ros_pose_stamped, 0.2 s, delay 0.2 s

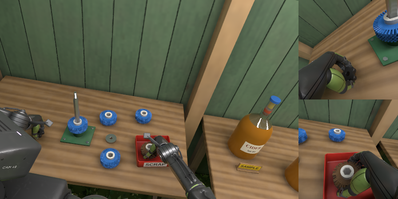R 489 -353 799, 13 40 -91, 96 -29 0, 81, tips 15 0 125, 21 96 125, 4 96 125, -13 92 122, -28 92 108. L 453 166 805, 0 0 -100, -98 -22 0, 24, tips 14 -27 124, 26 -66 126, 4 -66 125, -10 -43 56, -22 -42 51. Base. Camera -165 -291 1674, 75 -1 -66, 12 -98 15
right_pose: {position: {x: 0.4885, y: -0.3528, z: 0.7995}, orientation: {x: -0.785, y: -0.581, z: -0.173, w: 0.126}}
right_gripper: {position: 0.0813}
right_thumb: {thumb_x: 0.0154, thumb_y: -0.0003, thumb_z: 0.1252}
right_index: {index_x: 0.0208, index_y: 0.0955, index_z: 0.1254}
right_middle: {middle_x: 0.0041, middle_y: 0.0963, middle_z: 0.1253}
right_ring: {ring_x: -0.0129, ring_y: 0.0922, ring_z: 0.1218}
right_little: {little_x: -0.0277, little_y: 0.0920, little_z: 0.1083}
left_pose: {position: {x: 0.4533, y: 0.1656, z: 0.8052}, orientation: {x: -0.781, y: 0.625, z: 0.002, w: 0.000}}
left_gripper: {position: 0.0241}
left_thumb: {thumb_x: 0.0137, thumb_y: -0.0270, thumb_z: 0.1241}
left_index: {index_x: 0.0259, index_y: -0.0660, index_z: 0.1259}
left_middle: {middle_x: 0.0041, middle_y: -0.0660, middle_z: 0.1251}
left_ring: {ring_x: -0.0103, ring_y: -0.0430, ring_z: 0.0555}
left_little: {little_x: -0.0220, little_y: -0.0421, little_z: 0.0506}
base: {forward: 0.0000, left: 0.0000, turn_left: 0.000}

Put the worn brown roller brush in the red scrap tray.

right_pose: {position: {x: 0.4886, y: -0.3531, z: 0.7988}, orientation: {x: -0.786, y: -0.581, z: -0.173, w: 0.124}}
right_gripper: {position: 0.0934}
right_thumb: {thumb_x: 0.0151, thumb_y: -0.0078, thumb_z: 0.1249}
right_index: {index_x: 0.0209, index_y: 0.1013, index_z: 0.1257}
right_middle: {middle_x: 0.0041, middle_y: 0.1036, middle_z: 0.1258}
right_ring: {ring_x: -0.0130, ring_y: 0.1042, ring_z: 0.1213}
right_little: {little_x: -0.0276, little_y: 0.0994, little_z: 0.1044}
left_pose: {position: {x: 0.4533, y: 0.1654, z: 0.8054}, orientation: {x: -0.781, y: 0.625, z: 0.002, w: 0.000}}
left_gripper: {position: 0.0092}
left_thumb: {thumb_x: 0.0141, thumb_y: -0.0489, thumb_z: 0.1171}
left_index: {index_x: 0.0212, index_y: -0.0535, index_z: 0.1221}
left_middle: {middle_x: 0.0059, middle_y: -0.0499, middle_z: 0.1181}
left_ring: {ring_x: -0.0105, ring_y: -0.0433, ring_z: 0.0553}
left_little: {little_x: -0.0212, little_y: -0.0412, little_z: 0.0512}
base: {forward: -0.0001, left: 0.0000, turn_left: 0.000}
